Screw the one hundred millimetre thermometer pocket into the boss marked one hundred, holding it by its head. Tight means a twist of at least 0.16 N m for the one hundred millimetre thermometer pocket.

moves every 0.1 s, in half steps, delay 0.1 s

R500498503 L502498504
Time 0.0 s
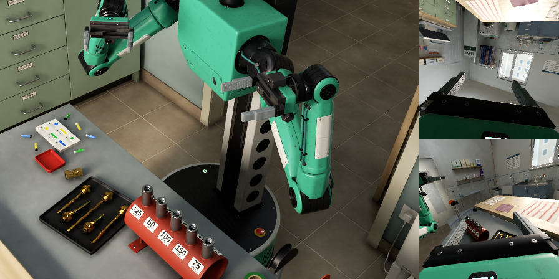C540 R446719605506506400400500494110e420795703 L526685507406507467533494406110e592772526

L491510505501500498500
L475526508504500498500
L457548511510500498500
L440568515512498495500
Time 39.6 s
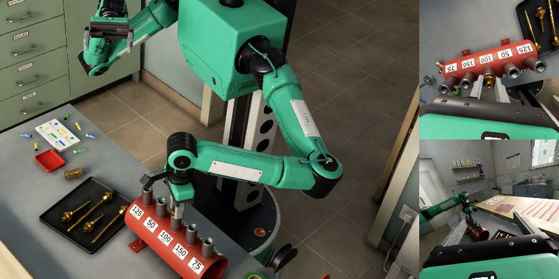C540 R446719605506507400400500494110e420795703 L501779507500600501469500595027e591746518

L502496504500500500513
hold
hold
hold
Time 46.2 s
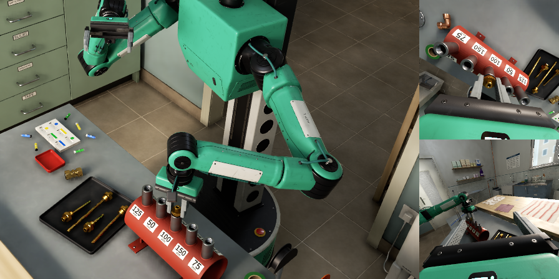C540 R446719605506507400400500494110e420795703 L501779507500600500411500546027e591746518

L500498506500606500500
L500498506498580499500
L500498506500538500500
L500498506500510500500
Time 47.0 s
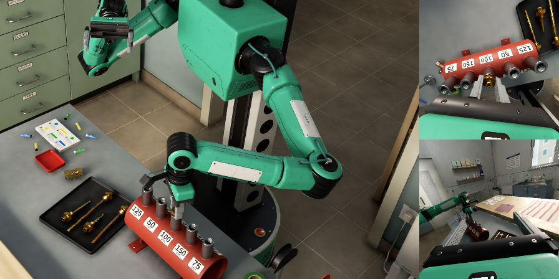C540 R446719605506507400400500494110e420795703 L501779507500600500469500595027e591746518

hold
hold
L502498501500476500500
L502496501500432500500
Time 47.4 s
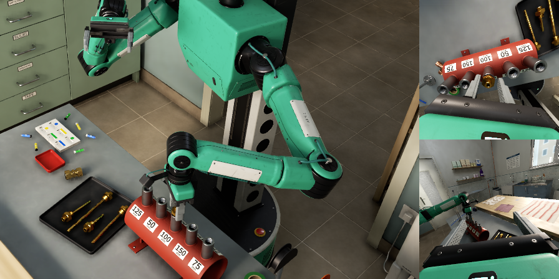C540 R446719605506507400400500494110e420795703 L501779508500600501466500594040e591746518

L500496503500404500500
L500498503499396502500
L500498503499394502500e500498500
L500496503500394500500
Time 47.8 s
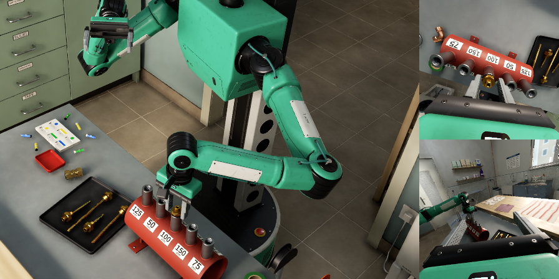C540 R446719605506507400400500494110e420795703 L501779508500600500413500550040e591747518

L500496503502394501500
L500498503502394501500
L503498503500394500500
L502498504500394500500
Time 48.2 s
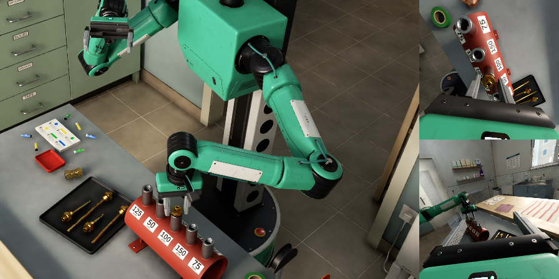C540 R446719605506507400400500494110e420795703 L501779508500600501404500471040e591746518

L500498503500394500500
L500498503500394500500
L500498503500396500500
L500496503499396502500
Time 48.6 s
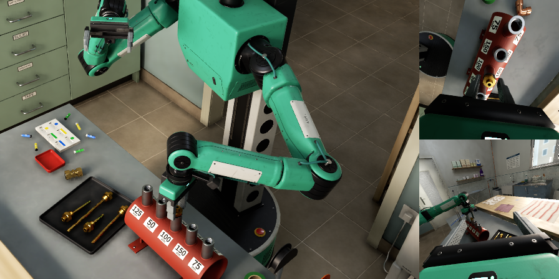C540 R446719605506507400400500494110e420795703 L501779508500600500454501411040e591747518

L502496501499394502500
L502498501500394500500e498498499
L500498503500394500500
L500496503500394500500
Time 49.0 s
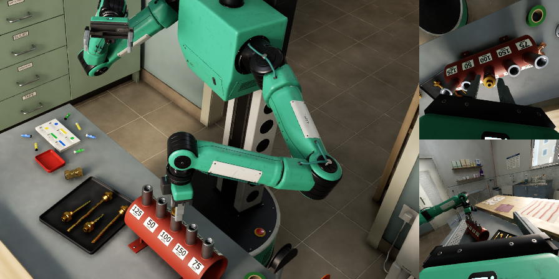C540 R446719605506507400400500494110e420795703 L501779507500600500533500406040e591747518

L500498503500396500500
L500498503500394500500
L500498503500394500500
L500498503499396502500
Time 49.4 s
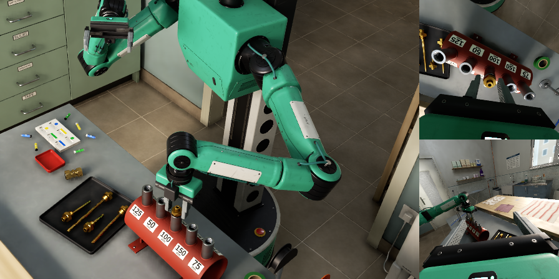C540 R446719605506507400400500494110e420795703 L501779508500600500591500458040e591748518

L502496504499396502500
L502496504500394500500
L500498503500394500500
L500498503500394500500
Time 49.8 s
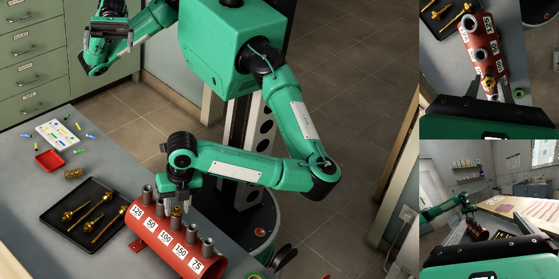C540 R446719605506507400400500494110e420795703 L501779508500600500593500536040e591749518

L500498503502418501500
L500498503500462500500
hold
hold
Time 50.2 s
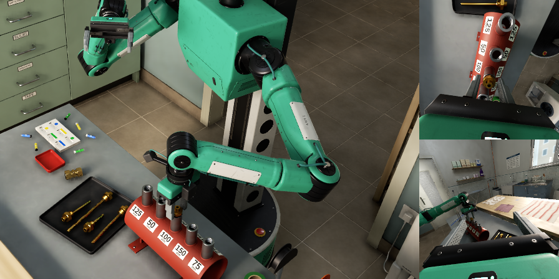C540 R446719605506507400400500494110e420795703 L501779508500600500566500575040e590749518

hold
L503496503500500500482
hold
L500498503
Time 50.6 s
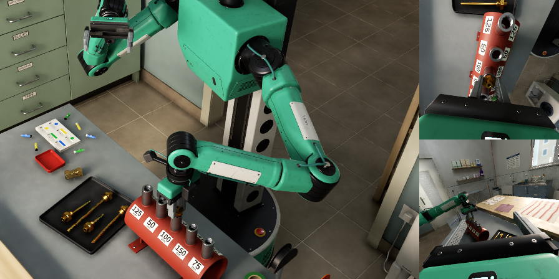C540 R446719605506507400400500494110e420795703 L501779508500600500566500575027e590749518

hold
L500498503500524500494
L500498503500568500500
L500498503500596500500
L500498503500604500500
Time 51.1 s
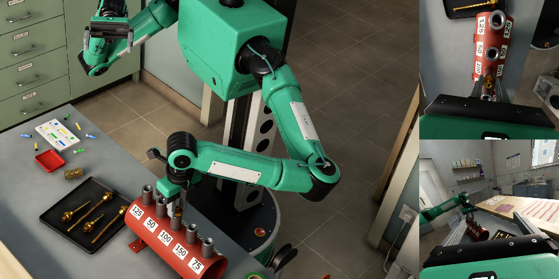C540 R446719605506507400400500494110e420795703 L501779508500600500582500557027e590749518

L500498503500606500500e498492499
L500498503500606500500
L500498503500604500500
L499498502498606499500
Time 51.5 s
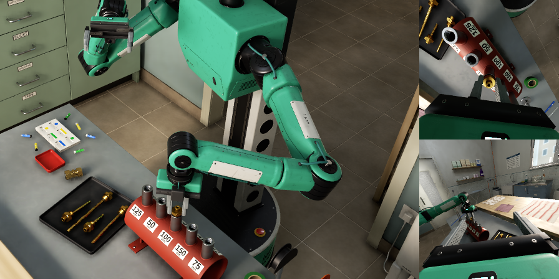C540 R446719605506507400400500494110e420795703 L501779508500600500598500481027e591748518

L499498502498606499500
L499498502500606500500
L497498503500606500500
L497498503500604500500
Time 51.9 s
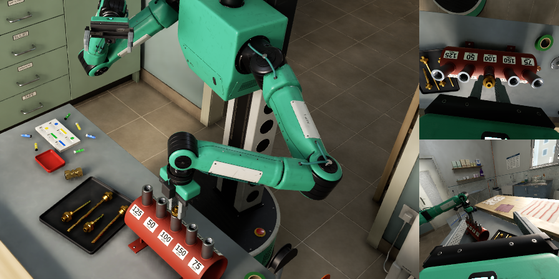C540 R446719605506507400400500494110e420795703 L501779508500600500554500416027e591747518

L497498503500606500500
L497498503499606502500
L497498503499604502500
L499498504500606500500
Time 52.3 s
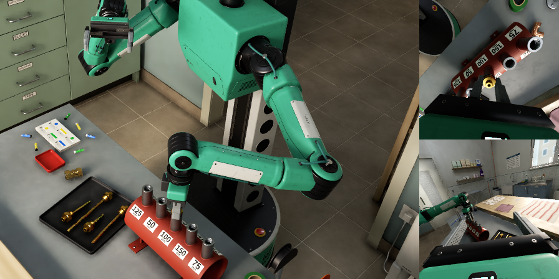C540 R446719605506507400400500494110e420795703 L501779507500600500477500403027e591747518

L498498506500606500500
L498498506499606502500
L498498506499606502500
L498498506498606499500
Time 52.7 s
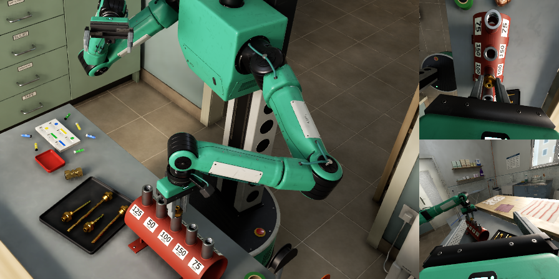C540 R446719605506507400400500494110e420795703 L501779507500600501414500449027e591747518

L498498506500606500500
L498498506500606500500
L499498504500606500500e498494499
L500498506500606500500
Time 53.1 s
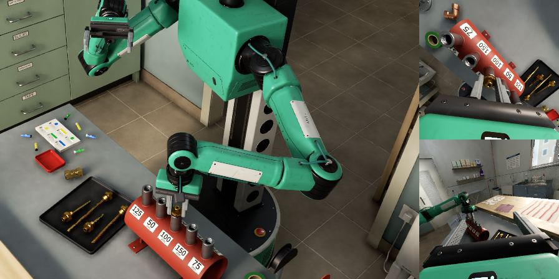C540 R446719605506507400400500494110e420795703 L501780507500600500404500527027e591747518

L500498506500606500500
L500498506500604500500
L500498506500582500500
L500498506500540500500
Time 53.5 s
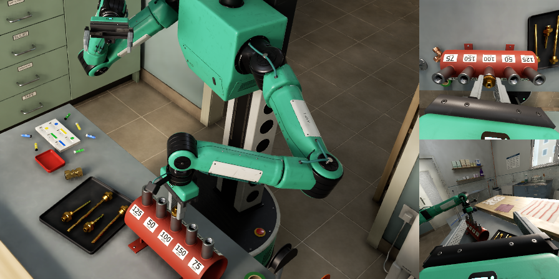C540 R446719605506507400400500494110e420795703 L501780507500600500452500588027e591746518

hold
hold
L500498506500500500513
hold
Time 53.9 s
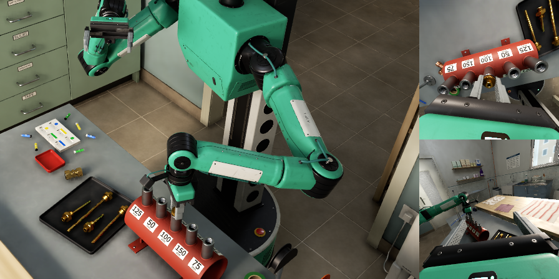C540 R446719605506507400400500494110e420795703 L501780507500600500468500595027e591746518

hold
hold
L502498501500492500500
L502496501500454500500
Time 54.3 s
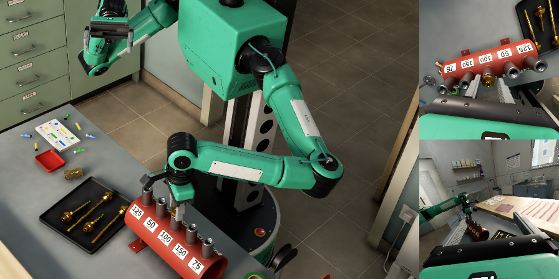C540 R446719605506507400400500494110e420795703 L501780508500600500469500595040e591746518

L500496503500416500500
L500498503500398500500
L500498503500394500500
L500498503500394500500
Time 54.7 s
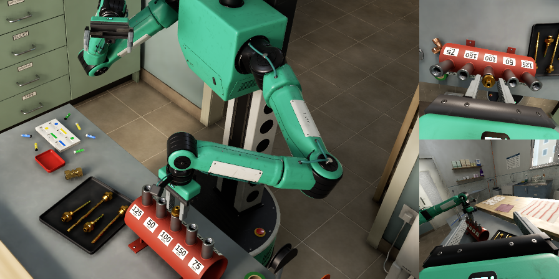C540 R446719605506507400400500494110e420795703 L501780508500600501425500566040e591746518

L500496503500396500500
L500496503500394500500
L500498503499394502500
L502498501499394502500
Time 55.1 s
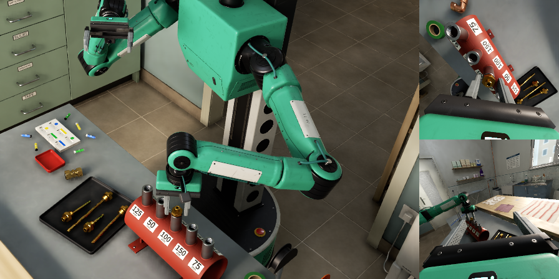C540 R446719605506507400400500494110e420795703 L501779508500600501400500491040e591747518

L503498503500396500500e498494499
L502498504500394500500
L500496503500394500500
L500498503502394501500
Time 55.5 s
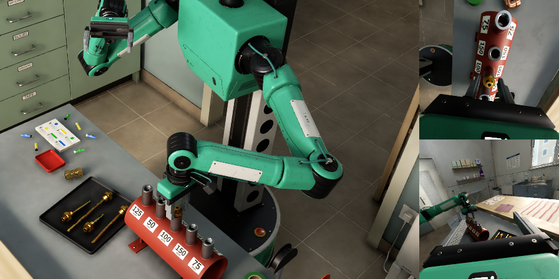C540 R446719605506507400400500494110e420795703 L501780508500600500438500422040e591746518

L500498503499394502500
L500496503499396502500
L500496503500396500500
L502498501500394500500
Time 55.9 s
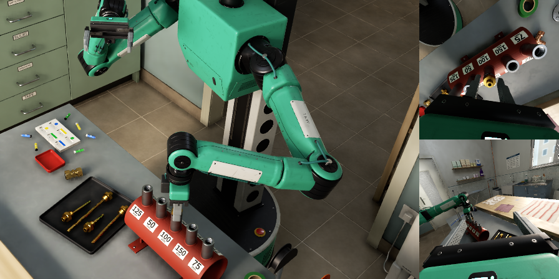C540 R446719605506507400400500494110e420795703 L501779508500600500513500401040e591747518

L500498503500394500500
L500498503500396500500
L500498503500394500500
L500498503499394502500
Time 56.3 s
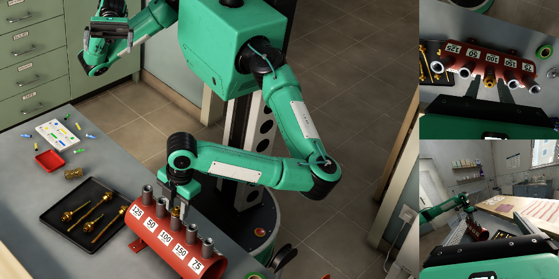C540 R446719605506507400400500494110e420795703 L501780508500600500580500441040e591748518

L500496503499396502500
L502496504500396500500
L502498504500394500500
L500498503500394500500
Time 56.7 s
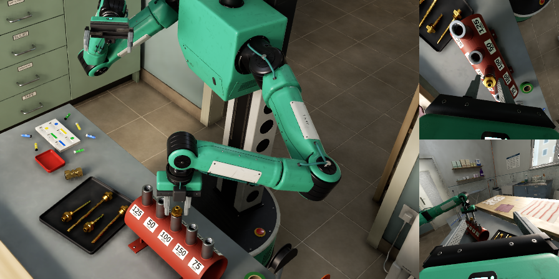C540 R446719605506507400400500494110e420795703 L501779508500600500599500516040e591749518

L500498503502402501500
L500498503502438501500
hold
hold
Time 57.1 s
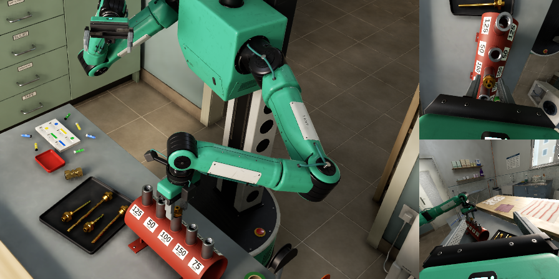C540 R446719605506507400400500494110e420795703 L501780508500600500567500574040e590749518

hold
L500498503498500499482
hold
hold
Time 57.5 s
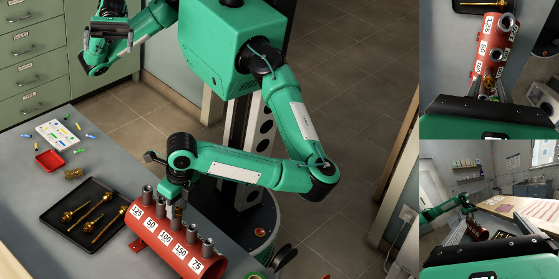C540 R446719605506507400400500494110e420795703 L501780508501600500566500575027e590750518

L502496501
L502496501500524500500
L502496501500568500494
L502496501500596500500e501492498
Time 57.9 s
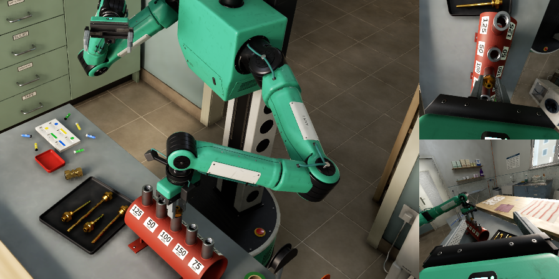C540 R446719605506507400400500494110e420795703 L501780508501600500576500565027e590749518

L502496501500604500500
L502496501500606500500
L499496502500606500500
L499496502500608500500
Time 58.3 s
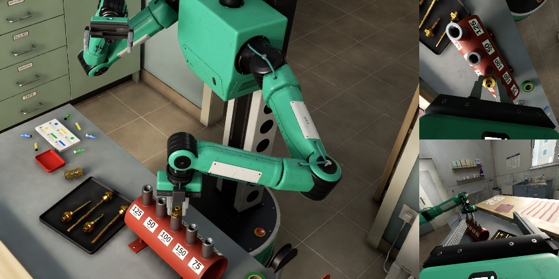C540 R446719605506507400400500494110e420795703 L501780508500600500600500491027e591748518

L499496502499606502500
L499496502499606502500
L499496502499606502500
L499496502499606502500
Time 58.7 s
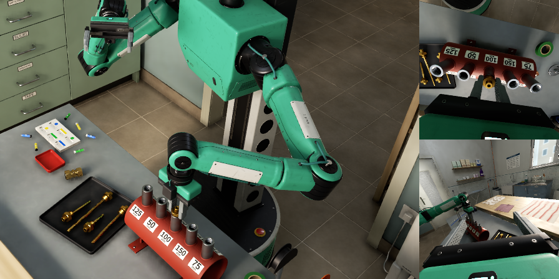C540 R446719605506507400400500494110e420795703 L501780508500600500563500422027e591748518

L497496503499606502500
L497496503499608502500
L497496503499608502500
L496494505499606502500
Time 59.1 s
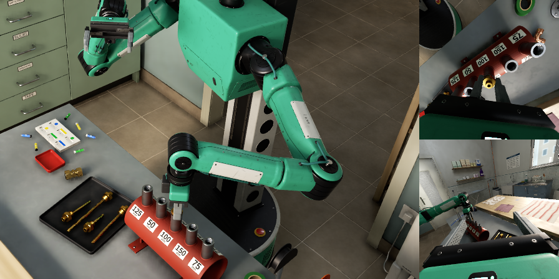C540 R446719605506507400400500494110e420795703 L501780507500600500487500401027e591747518

L496494505499606502500
L496494505499608502500
L498494506499606502500
L498494506499606502500e498492499
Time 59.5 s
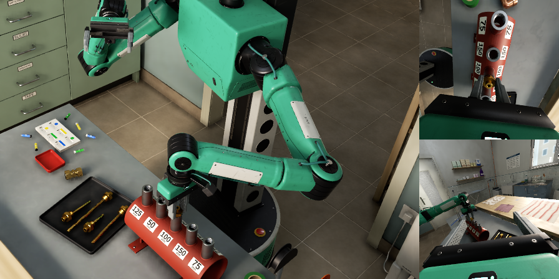C540 R446719605506507400400500494110e420795703 L501780507500600501420501440027e591747518

L498494506499608502500
L498494506500608500500
L499494507500606500500
L499494507500606500500
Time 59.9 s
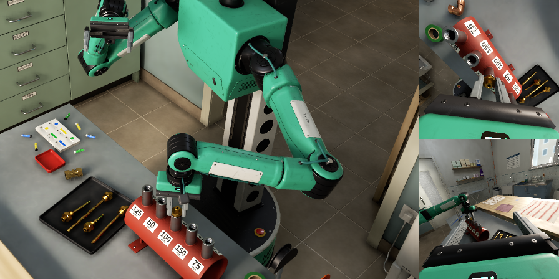C540 R446719605506507400400500494110e420795703 L501780507500600500401500517027e591746518

L499494507500606500500
L499494507500606500500
L500494506500608500500
L500494506500584500500
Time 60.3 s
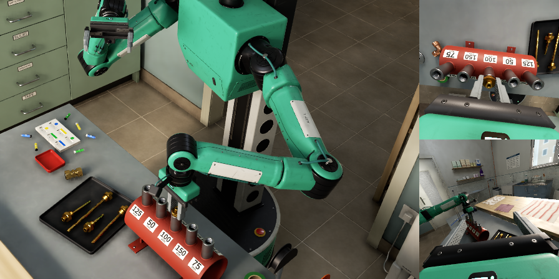C540 R446719605506507400400500494110e420795703 L501780507500600501444500583027e591746518

L500494506499540502500
hold
hold
L502494504500500500513
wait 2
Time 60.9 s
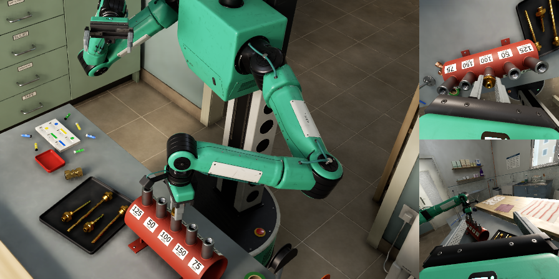C540 R446719605506507400400500494110e420795703 L501780507500600500469500595027e591746518

hold
hold
hold
hold
L500498503
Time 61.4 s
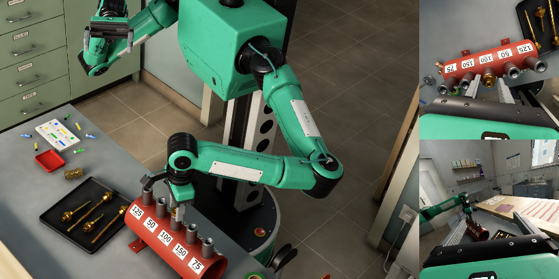C540 R446718605506507400400500494110e420795703 L501779508500600500468500595040e592746518

L500498503500494500500
L500498503500462500500
L500498503500426500500
L500498503500410500500
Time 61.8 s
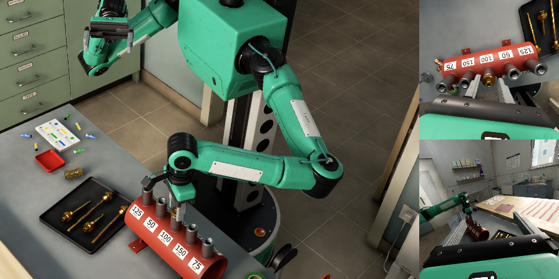C540 R446719605506507400400500494110e420795703 L501780508500600501457499590040e592746518

L500498503500410500500
L502496504500410500500
L502496504500414500500
L500496503500448500500
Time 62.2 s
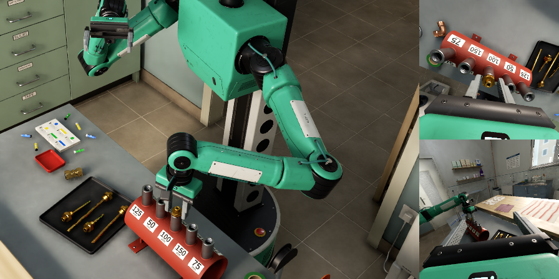C540 R446719605506507400400500494110e420795703 L501780508500600500409500542040e591747518

L500498503500482500500
hold
hold
hold
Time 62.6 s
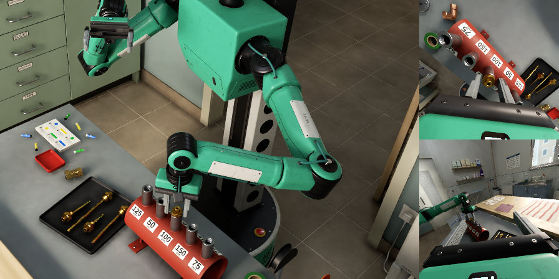C540 R446719605506507400400500494110e420795703 L501780508500600500402500520040e591747518

hold
L502498501500500500482
hold
L500496503
hold
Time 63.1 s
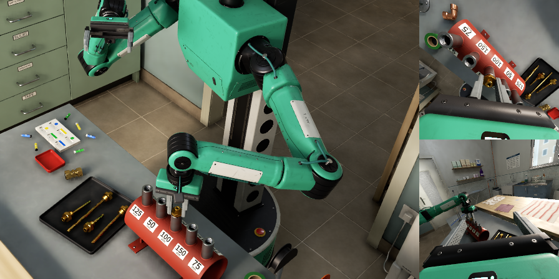C540 R446719605506507400400500494110e420795703 L501780507500600501402500520027e591747518

L499496504499516502500
L499496504499540502494
L499496504500558500500
L499496504500564500500e498494499
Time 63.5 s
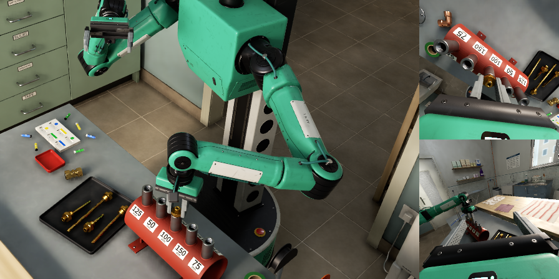C540 R446719605506507400400500494110e420795703 L501780507500600500408500539027e591747518

L499496504500566500500
L499496504500566500500
L499496504500560500500
L499496504500548500500
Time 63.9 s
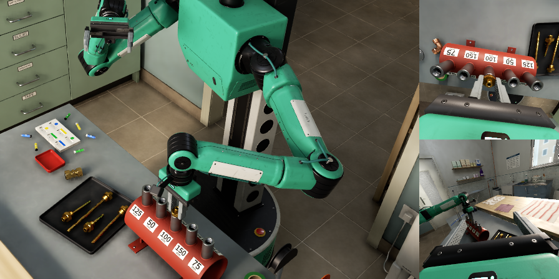C540 R446719605506507400400500494110e420795703 L501780507500600501436500577027e592746518

L499496504499538502500
L499496504499528502500
L499496504500520500500
hold
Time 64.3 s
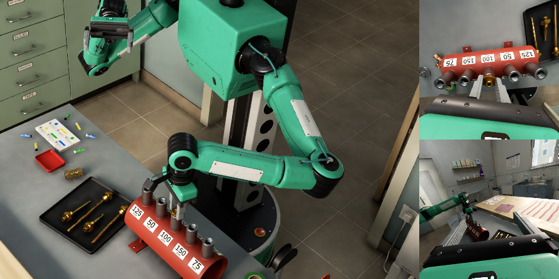C540 R446719605506507400400500494110e420795703 L501780507500600500456500590029e592745518

L499496504500506500490
hold
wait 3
L499496504500504500518
hold
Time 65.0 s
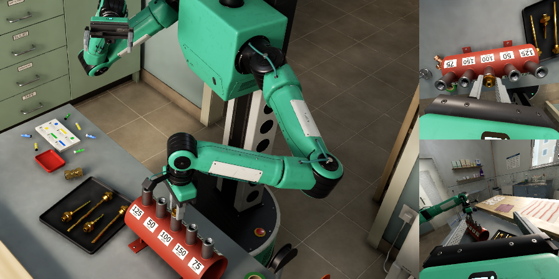C540 R446719605506507400400500494110e420795703 L501780507500600500458500591028e591746518

hold
hold
L502490501
L503476503
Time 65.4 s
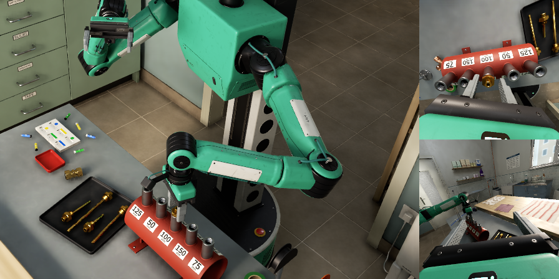C540 R446719605506507400400500494110e420795703 L501779508500600500459500591046e591746518

L503458505495500503503
L504442508488500508500
L505438509480500512508
L505446509474500515500
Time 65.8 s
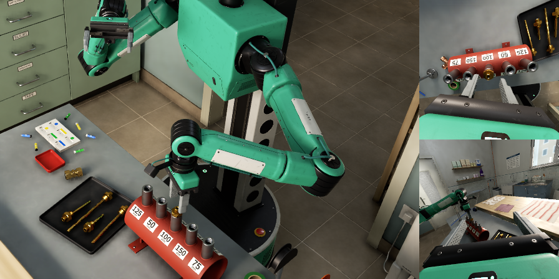C540 R446719605506507400400500494110e420795703 L501770508496600494459504591057e592744518

L507454511473500517510
L507456514476500516500
L508458515477500515506
L509462518478500513500
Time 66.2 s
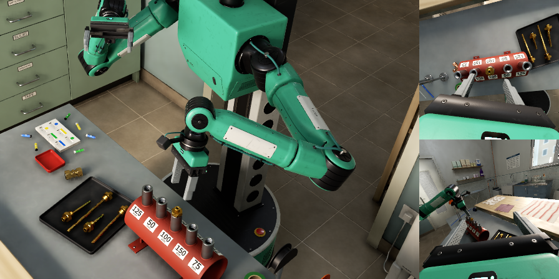C540 R446719605506507400400500494110e420795703 L503760510485596475458517589073e598740519

L509468518484500510503
L508476515489500507500
L505486509495500503500
L502494507
